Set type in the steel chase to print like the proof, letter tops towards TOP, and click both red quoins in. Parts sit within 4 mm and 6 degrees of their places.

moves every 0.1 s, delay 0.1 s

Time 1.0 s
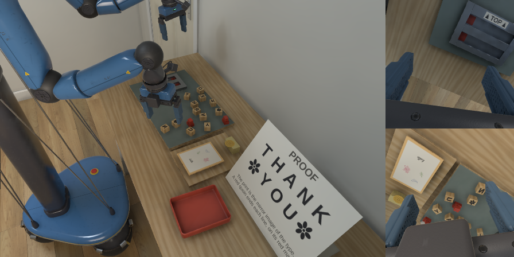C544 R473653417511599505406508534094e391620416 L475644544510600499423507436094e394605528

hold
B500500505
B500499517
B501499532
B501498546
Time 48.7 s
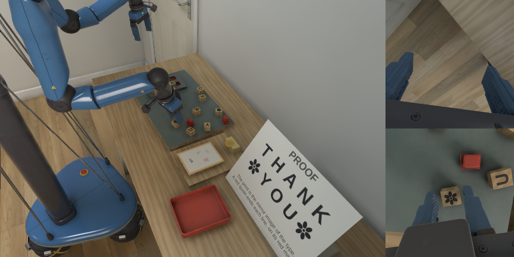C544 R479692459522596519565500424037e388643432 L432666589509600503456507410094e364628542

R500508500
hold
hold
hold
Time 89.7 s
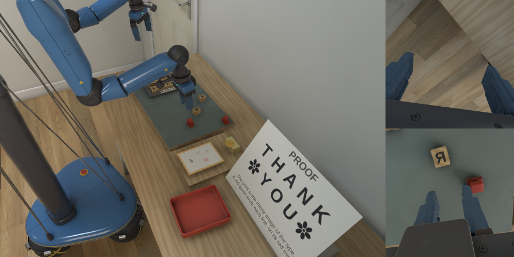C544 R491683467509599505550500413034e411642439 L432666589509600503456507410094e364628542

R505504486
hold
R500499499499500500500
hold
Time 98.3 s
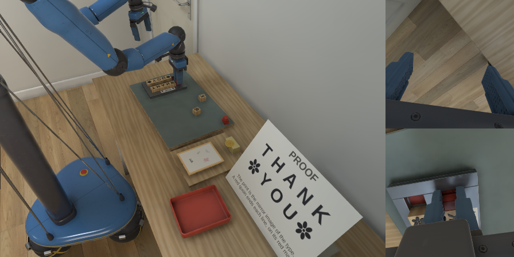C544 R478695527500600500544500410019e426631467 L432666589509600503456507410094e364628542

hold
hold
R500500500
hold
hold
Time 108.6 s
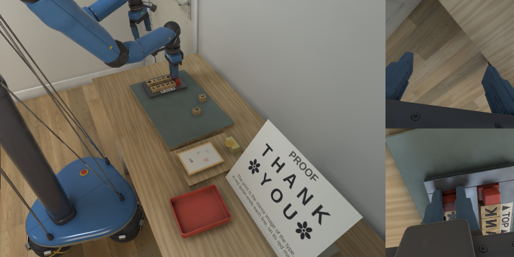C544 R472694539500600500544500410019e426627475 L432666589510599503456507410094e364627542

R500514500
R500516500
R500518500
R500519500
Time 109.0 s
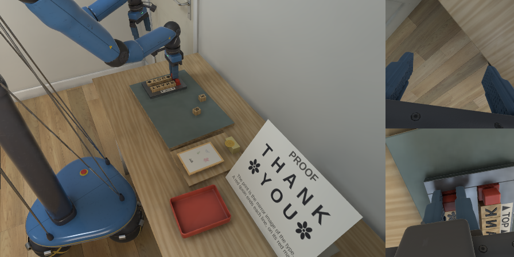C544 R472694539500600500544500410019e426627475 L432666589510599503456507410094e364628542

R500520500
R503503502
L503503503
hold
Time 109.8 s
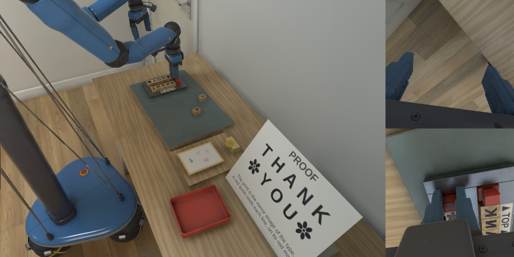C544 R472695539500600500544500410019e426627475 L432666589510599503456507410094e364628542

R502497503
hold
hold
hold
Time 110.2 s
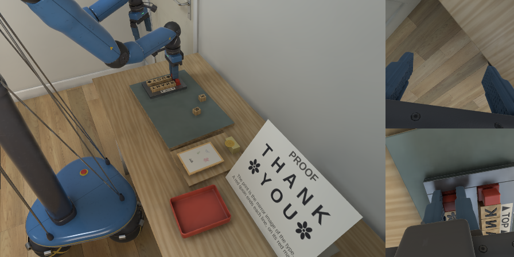C544 R472695539500600500544500410019e426628475 L432667589509600503456507410094e364628542

R500500500
hold
hold
hold
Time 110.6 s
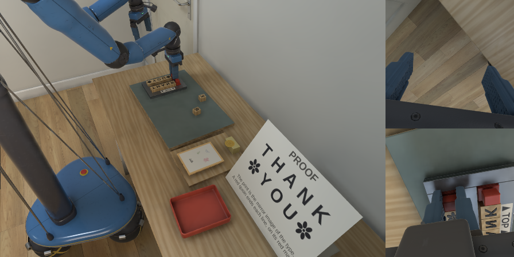C544 R472695539500600500544500410019e426628474 L432666590509600503456507410094e364628542

hold
hold
hold
hold
R500500500500500500510
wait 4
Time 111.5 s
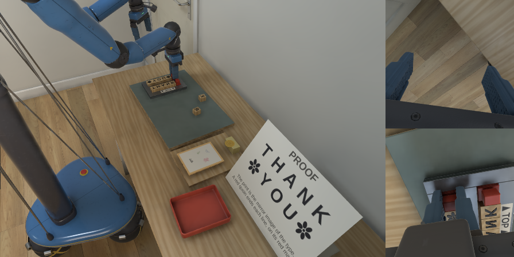C544 R472695539500600500544500410019e426628474 L432666589509600503456507410094e364628542

hold
R500497500
R501487501
R502481502
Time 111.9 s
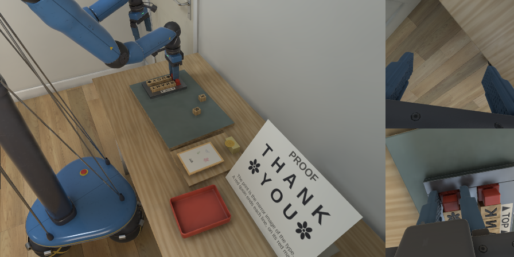C544 R473694539500600500544500410029e426628474 L432667590509600503456507410094e364628542

R502487501
hold
hold
R498498499500500500540
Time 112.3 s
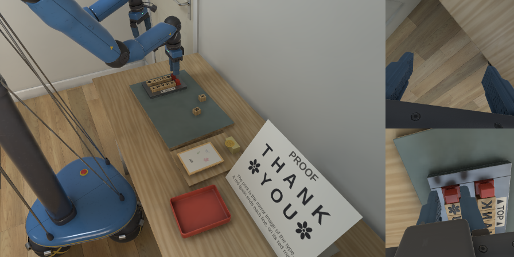C544 R473689539500600500544500410029e426628475 L432667589509600503456507410094e364628542

R491489493505499497540
R484480487510499494540
R481476483512499492540
R476472479512498492540
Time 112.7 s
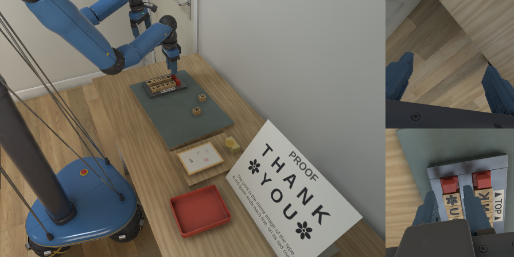C544 R470685537504600508545505411044e420633467 L432667590509600503456507410094e364628542

R470470474511498493535
R467469472508498496500
R466469471504497500500
R465469470502497503500
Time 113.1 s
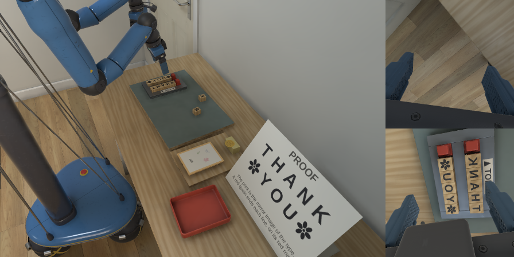C544 R457671526514596524548515414094e407641450 L432666589509600503456507410094e364628542

R465469470503497504500
R470474474505497504500
R478482481505498503500
R488490489503499502500
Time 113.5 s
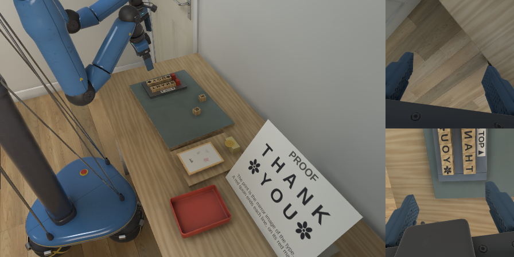C544 R443658513508595530552522417094e399643439 L432667590509600503456507410094e364628542

hold
R500500500500499501500
hold
R499500500500500500500
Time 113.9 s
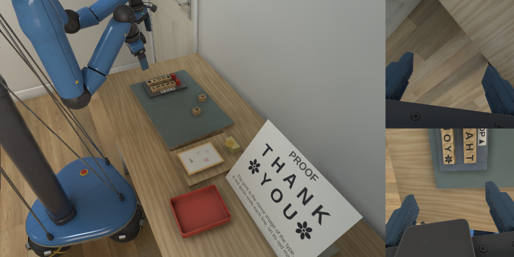C544 R440656511506594533552525419094e398643436 L432666589509600503456507410094e364628542

hold
hold
hold
hold
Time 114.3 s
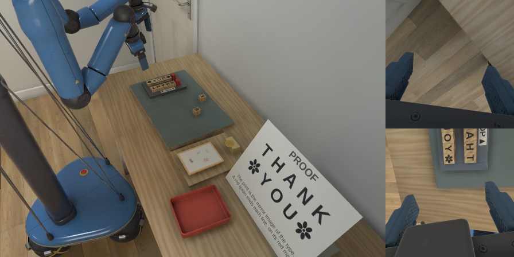C544 R439656511506594533552525419094e398643436 L432666589509600503456507410094e364628542

hold
hold
hold
hold
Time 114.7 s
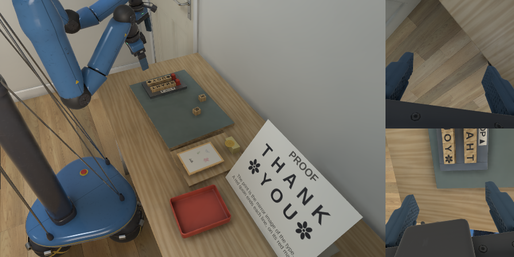C544 R440656511506594533552525419094e398643436 L432667590509600503456507410094e364628542

hold
hold
hold
hold
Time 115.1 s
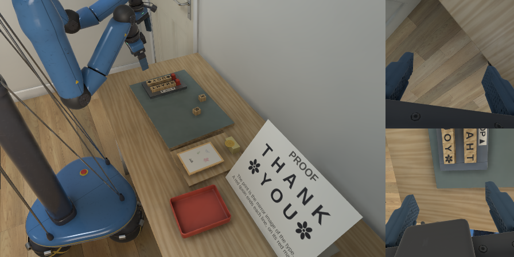C544 R440656511506594533552525419094e398643436 L432667589509600503456507410094e364628542

hold
hold
hold
hold
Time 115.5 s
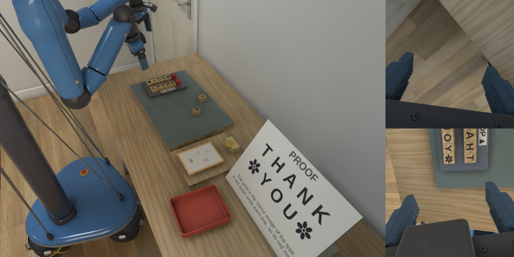C544 R440656511506594533552525419094e398643436 L432667589509600503456507410094e364628542

done
